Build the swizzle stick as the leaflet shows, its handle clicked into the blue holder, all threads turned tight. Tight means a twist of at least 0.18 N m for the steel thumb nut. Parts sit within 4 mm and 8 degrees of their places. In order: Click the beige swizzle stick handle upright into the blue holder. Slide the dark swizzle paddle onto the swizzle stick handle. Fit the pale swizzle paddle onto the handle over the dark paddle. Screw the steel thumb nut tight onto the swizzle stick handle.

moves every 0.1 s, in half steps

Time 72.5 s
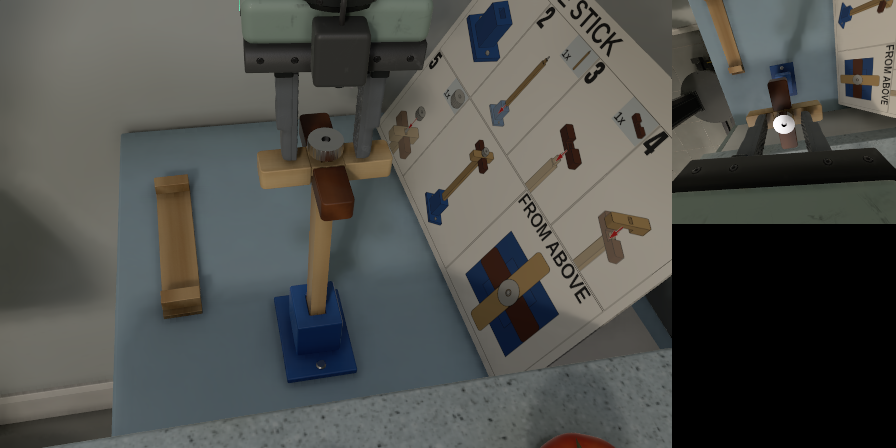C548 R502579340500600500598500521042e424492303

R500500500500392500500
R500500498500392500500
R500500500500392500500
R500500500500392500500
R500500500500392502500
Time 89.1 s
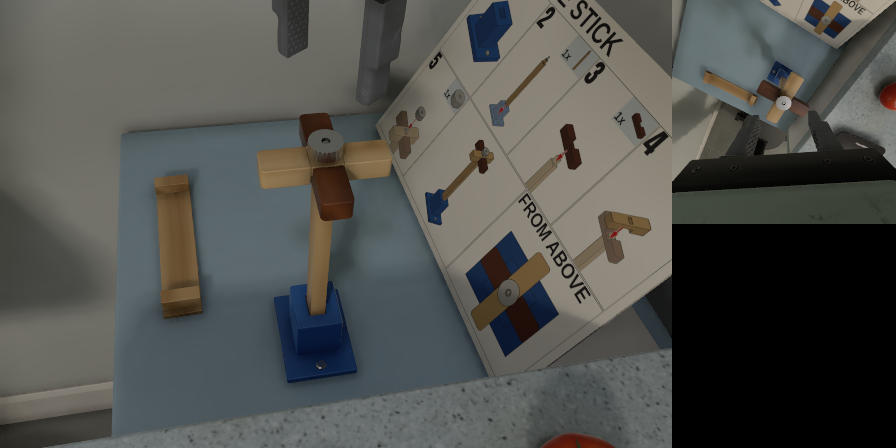C548 R502562339500600500573500431060e419490306

done
